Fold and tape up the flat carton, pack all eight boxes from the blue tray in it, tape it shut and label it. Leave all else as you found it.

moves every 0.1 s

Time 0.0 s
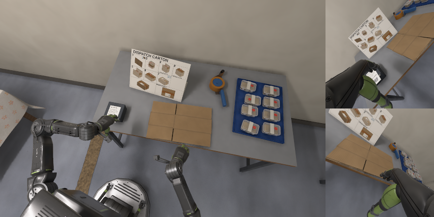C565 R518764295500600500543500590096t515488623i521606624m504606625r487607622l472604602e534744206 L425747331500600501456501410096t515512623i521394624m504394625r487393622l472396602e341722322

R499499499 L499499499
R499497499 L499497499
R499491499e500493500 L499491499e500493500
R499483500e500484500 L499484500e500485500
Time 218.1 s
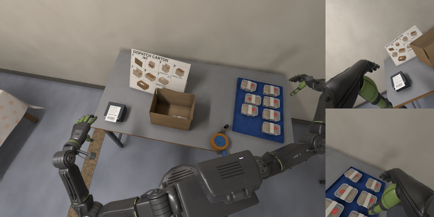C565 R693730392475597507527500596090t515494625i521600626m504599625r488600621l472599605e673705298 L409716319505591542489542410096t515513623i521395624m504394625r487393622l472396602e420729222

hold
hold
hold
hold
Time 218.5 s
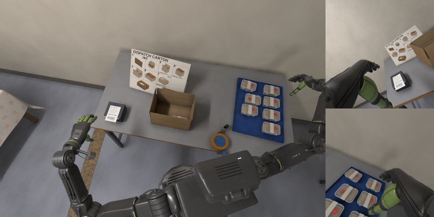C565 R693730392475597507527500596090t515494625i521600626m504599625r488600621l472599605e673705298 L409715319505591542489542410096t515513623i521395624m504394625r487393622l472396602e419729222

hold
hold
hold
hold
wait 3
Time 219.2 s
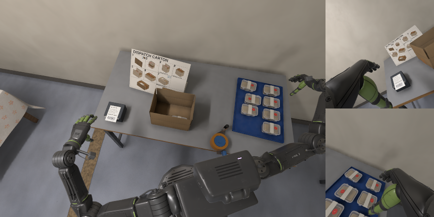C565 R693730392475597507527500596090t515494625i521600626m504599625r488600621l472599605e673705298 L409716319505591542489542410096t515513623i521395624m504394625r487393622l472396602e419729222

hold
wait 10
R499520502
R499541504
R500550504
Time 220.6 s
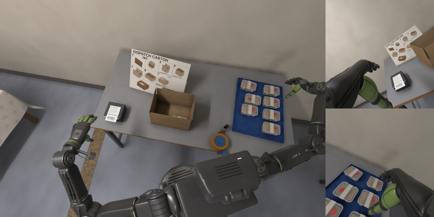C565 R693742393475597506527500596090t515494625i521600626m504599625r488600621l472599605e673706297 L409716319505591542489542410096t515513623i521395624m504394625r487393622l472396602e419729222

R500549504
R500548505
R499549505500499500500
R499549503
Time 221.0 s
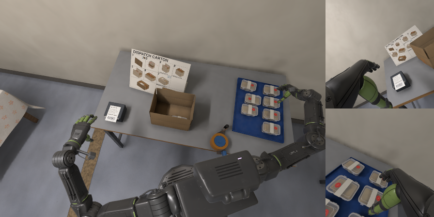C565 R693764396475597506526501597090t515494625i521600626m504599625r488600621l472599605e673708299 L409716319505591542489542410096t515513623i521395624m504394625r487393622l472396602e419729222

R499548502
R500541500
R500533499
R500526499
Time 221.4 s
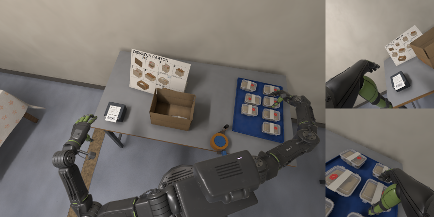C565 R693781396475597506526501597090t515494625i521600626m504599625r488600621l472599605e670713303 L409716319505591542489542410096t515513623i521395624m504394625r487393622l472396602e419729222

R500520499t500505500i500495500m500494500r500494500l500495502
R499511499t500511500i500489500m500488500r500488500l500489504
Ri500489500m500488500r500488500l500488503
Rt500509499i500490499m500488500r500488500l500497501
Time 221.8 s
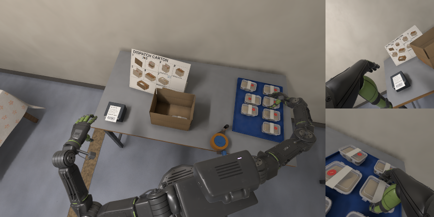C565 R693786396475597506526500597072t516501625i521589626m504588625r488588621l473586610e669715305 L409716319505591542489542410096t515513623i521395624m504394625r487393622l472396602e419729223

Rt500497500i500501500m500495500r500495500l500504499
Rt499504500i499500500m500501500r500497500
Rt500515501i500496501m500500499r500499500
Rt501524500i500490500m500497499l499500500
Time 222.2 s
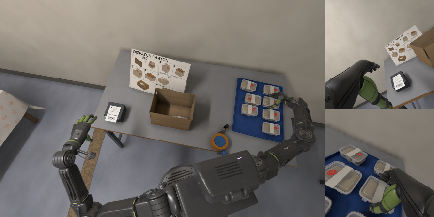C565 R693786396475597506526500597071t516502625i521589626m504588625r488586622l473590609e669715305 L409716319505591542489542410096t515513623i521395624m504394625r487393622l472396602e419729222

Rt501524500i500489500m500494500r500497500
Rt500522499i500488499m500493499l500499500
Rl500499500
Ri500488500
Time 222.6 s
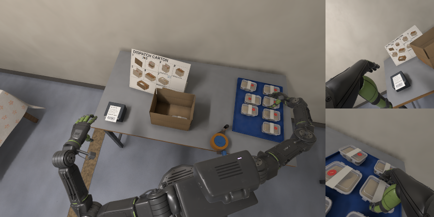C565 R693786396475597506526500597069t516503625i521588625m504587625r488586622l472588609e669715305 L409716319505591542489542410096t515513623i521395624m504394625r487393622l472396602e419729222

Rl500499500
hold
hold
R499498500l500499500
R498498500
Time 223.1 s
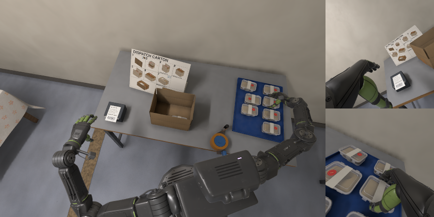C565 R693785396475597506526500597069t516503625i521588625m504587625r488586622l472587609e669715305 L409716319505591542489542410096t515513623i521395624m504394625r487393622l472396602e419729222

hold
hold
hold
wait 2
R500480499
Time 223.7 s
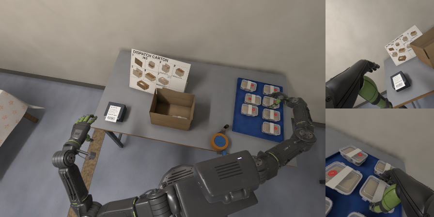C565 R692785396475597506526500597069t516503625i521588625m504587625r488586622l472587609e669715305 L409716319505591542489542410096t515513623i521395624m504394625r487393622l472396602e419729222

R499462499
R492456498
R482460497t499522499m501493500l500499500
R468468496
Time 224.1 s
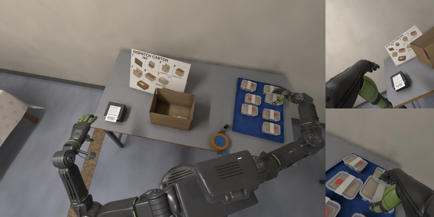C565 R689769396475597506526500597069t516503625i521588625m504587625r488586622l472586609e673709298 L409716319505591542489542410096t515513623i521395624m504394625r487393622l472396602e419729222

R456475496
R447480496
R443481495499500501500
R441481495
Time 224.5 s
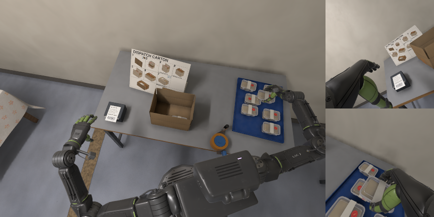C565 R667760394475597506526501597069t516503625i521588625m504587625r488586622l472586609e675704292 L409716319505591542489542410096t515513623i521395624m504394625r487393622l472396602e419729222

R441481495
R441481495
R441481495499499501500
R442481495
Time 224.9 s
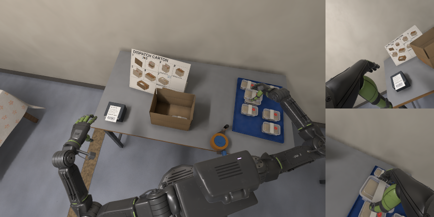C565 R642752392475597505526502597069t516503625i521588625m504587625r488586622l472586609e674704293 L409716319505591542489542410096t515513623i521395624m504394625r487393622l472396602e419729222

R442481495
R442481495
R442482495499500501500e486509530 Le500500499
R442482495
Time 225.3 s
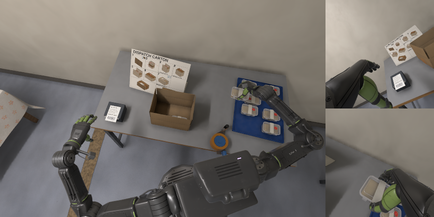C565 R617744390474597504526503597069t516503625i521588625m504587625r488586622l472586609e670709304 L409716319505591542489542410096t515513623i521395624m504394625r487393622l472396602e419729222

R442480495
R442482494499499500500
R442482494
R442484494499500501500
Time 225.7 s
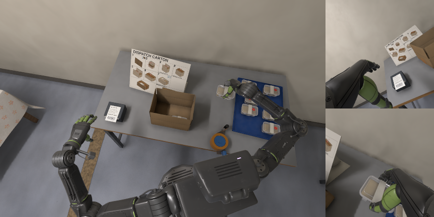C565 R591736388474597503525503597069t516503625i521588625m504587625r488586622l472586609e659712321 L409716319505591542489542410096t515513623i521395624m504394625r487393622l472396602e419729222

R441486495499500501500
R441488495e456497536
R441490494e455494532
R441493493499499500500
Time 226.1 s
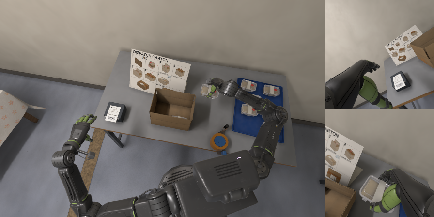C565 R565731386474596503525504597069t516503625i521588625m504587625r488586622l472586609e640711337 L409716319505591542489542410096t515513623i521395624m504394625r487393622l472396602e419729222

R441496494
R441496495
R441498494500500501500
R441498494e445494512
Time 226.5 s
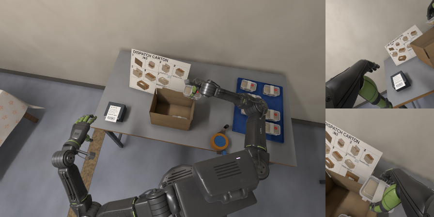C565 R538730384474597501524505597069t516503625i521588625m504587625r488586622l472586609e616710346 L408716319505591542489542410096t515513623i521395624m504394625r487393622l472396602e419729222

R441498494500500501500t498522499i499488500r501496500l500498500e445492507
R441498494e443492503
R441498494499500501500e442492498
R441499494
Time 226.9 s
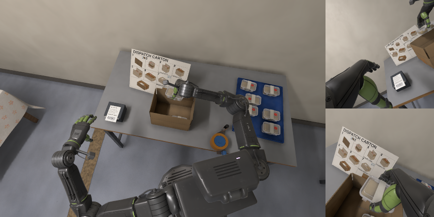C565 R512730382473596500524507597069t515503625i520588626m504587625r488586622l472585609e592706348 L408716319505591542489542410096t515513623i521395624m504394625r487393622l472396602e419729222

R446498494
R467498496
hold
hold
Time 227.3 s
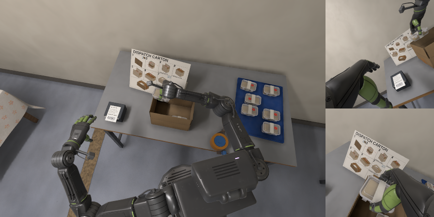C565 R496730380474596500524507597069t515503625i520588626m504587625r488586622l472585609e577704345 L408716319506591542489542410096t515513623i521395624m504394625r487393622l472396602e419729222

R504498500
hold
hold
hold
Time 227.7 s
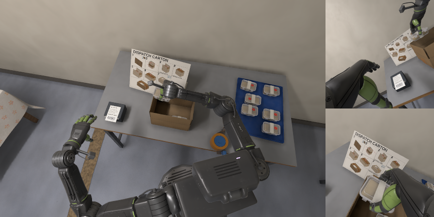C565 R496730381473596500524507597069t515503625i520588626m504587625r488586622l472585609e577704345 L409716319505591542489542410096t515513623i521395624m504394625r487393622l472396602e419729222

R502499499
hold
hold
hold
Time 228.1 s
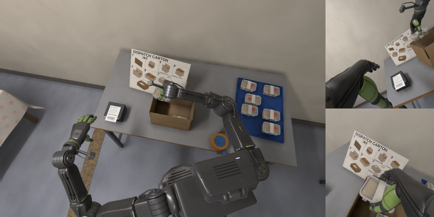C565 R497730380473596500524507597069t515503625i520588626m504587625r488586622l472585609e577705345 L409716319505591542489542410096t515513623i521395624m504394625r487393622l472396602e419729222

hold
Rt500522499
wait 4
Re500490500
R501498499500499500500e502481500
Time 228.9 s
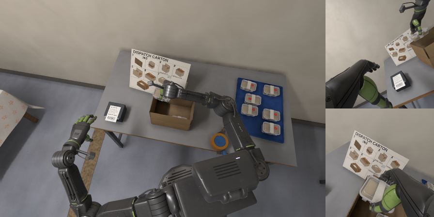C565 R496730380473596500524507597069t516503625i520588626m504587625r488586622l472585609e578703345 L408716319505591542489542410096t515513623i521395624m504394625r487393622l472396602e419729222

Re504475499
R502499499e504474498
Re503472496
Re501473495
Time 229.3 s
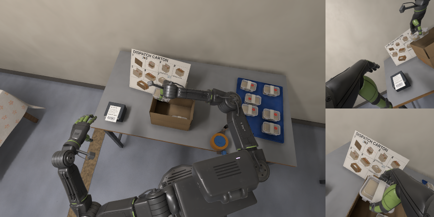C565 R496730380473596500524507597069t516503625i520588626m504587625r488586622l472585609e580692344 L408716319505591542489542410096t515513623i521395624m504394625r487393622l472396602e419729222

Re500473493
hold
Re498492497
hold
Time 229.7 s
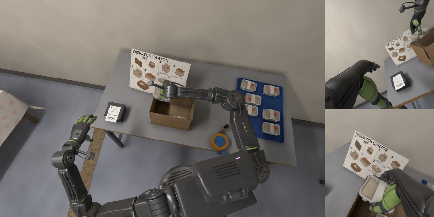C565 R497730380473596500524507597069t516503625i520588626m504587625r488586622l472585609e581684343 L408716319505591542489542410096t515513623i521395624m504394625r487393622l472396602e419729222

hold
hold
hold
hold
R502520499
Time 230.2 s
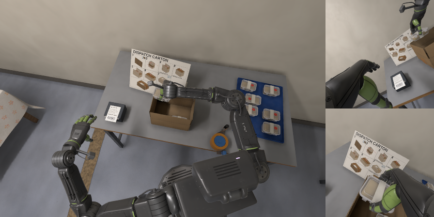C565 R496730380473596500524507597069t516503625i520588626m504587625r488586622l472585609e580684342 L408716319505591542489542410096t515513623i521395624m504394625r487393622l472396602e419729222

R503543499
R503553499
R503551499e498524504
R503551498e497523503
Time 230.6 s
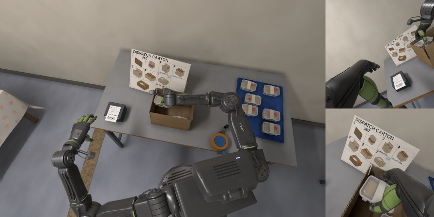C565 R497754380473596500524507597069t516503625i520588626m504587625r488586622l472585609e581694345 L408716319505591542489542410096t515513623i521395624m504394625r487393622l472396602e419729222

R503551498e496525502
R503550499
R503548499
R502537499
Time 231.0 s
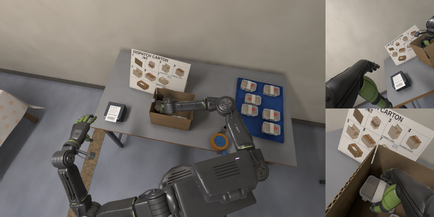C565 R498775380473596500524507597069t516503625i520588626m504587625r488586622l472585609e579706346 L408716319505591542489542410096t515513623i521395624m504394625r487393622l472396602e419729222

R502528498
R501521498
R501516499t500517500i500492500m500495499r500498500e495508498
R502508500t500506500i500497500m500498500r500499500
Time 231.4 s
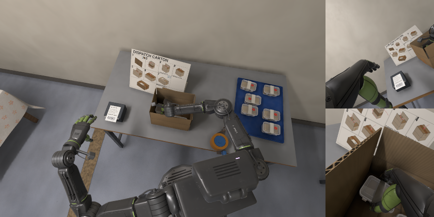C565 R498784380473596500524507597070t516503625i520588626m504587625r488586622l472585609e578712345 L408716319505591542489542410096t515513623i521395624m504394625r487393622l472396602e419729222

R502502500t500499500i500501500m500501500r500501500l500501500
Rt500497500i500503500m500503500r500503500l500504500
Rt500496500i500505500m500505500r500506500
Rt499494500i500507500m500510500r500511500l500511497
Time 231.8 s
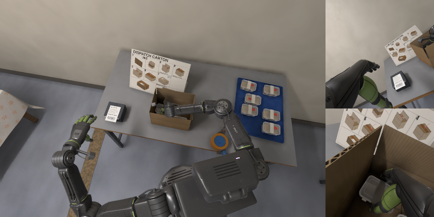C565 R498784380473596500524507597078t516498624i521592626m504591625r488590622l472589609e578712345 L408716319505591542489542410096t515513623i521395624m504394625r487393622l472396602e419729222

Rt499497500m500507500
Rt499500500
hold
Rt500501500
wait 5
R502499500
hold
hold
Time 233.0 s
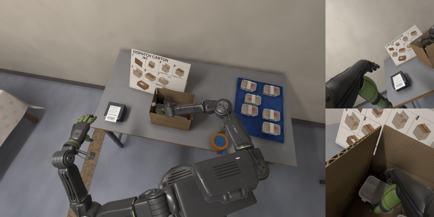C565 R498784380473596500524507597084t515497625i521596626m504596625r488598622l472598606e578712345 L408716319505591542489542410096t515513623i521395624m504394625r487393622l472396602e419729222

hold
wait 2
R501497493496499501500r499499500
R501495487492498502500
R500494486490497503500
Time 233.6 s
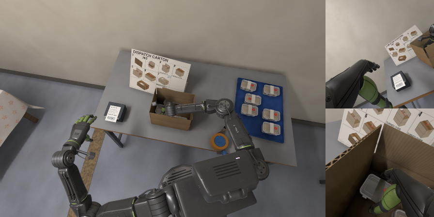C565 R498783376471595492522515597084t515497625i521597626m504596625r487597622l472598606e580712346 L408716319505591542489542410096t515513623i521395624m504394625r487393622l472396602e419729222

R499494486489497503500t500504500i500496500m500495500r500495500l500496502
R499495487488497503500
R499496487487496504500t500504500i500496500m500495500r500495500l500496502
R499497488486496504500t500504500i500496500m500495500r500495500l500496502
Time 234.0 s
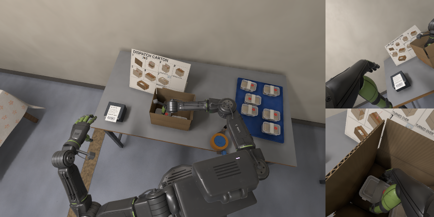C565 R497782370467591473515533593075t515501625i521592626m504591625r487591622l472593608e583713346 L408716319505591542489542410096t515513623i521395624m504394625r487393622l472396602e419729222

R499497489486496504500t500504500i500496500l500496501
R499497489488496503500t500504500i500496500m500497500
R499496490492497502500i500499500m500499500
R500497494496499501500t500509500i500495500m500497500
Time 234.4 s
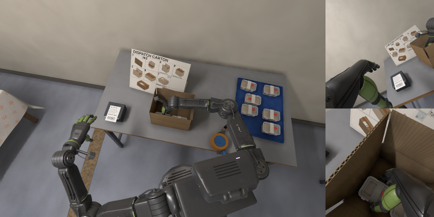C565 R496780366466584458509548587068t515506625i520588625m504588625r487588622l473586610e585715347 L408716319505591542489542410096t515513623i521395624m504394625r487393622l472396602e419729222

Rt500503500i500498500m500499500
Rt500511500i500494500m500496500
Rt500496500i501501500m500501500
Rm500501500
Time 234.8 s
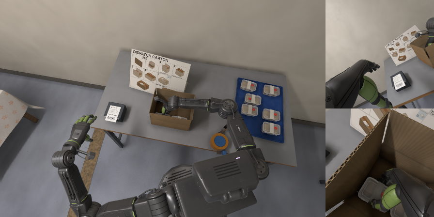C565 R496780365466584458510548587060t515511625i521586626m504586626r487588622l473586610e585715347 L408716319505591542489542410096t515513623i521395624m504394625r487393622l472396602e419729222

hold
R501499499i500501500
hold
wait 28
R503489507501500500500e499491501
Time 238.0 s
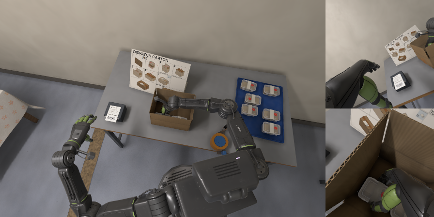C565 R496780365466584458510548587066t515506625i521587626m504587625r487588622l473586610e585715347 L408716319505591542489542410096t515513623i521395624m504394625r487393622l472396602e419729222

R505478515504501499500t500498500i500502500m500502500r500502500l499505498
R505465522513504497500
R504456523522506495500t500494500i500506500m500506500r500506500l499509497
R503447517523506494500t500494500i500506500m500506500l499507498
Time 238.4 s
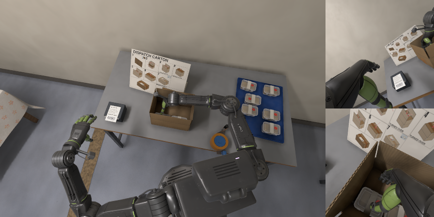C565 R497768375468591475516531594071t515504625i521590626m504590626r487591622l473589609e585705347 L408716319505591542489542410096t515513623i521395624m504394625r487393622l472396602e419729222

R502441510520506495500m500504500l499507498e490460494
R503440502517505495500e493460493
R509445497514504496500e499464493
R524460496509502497500
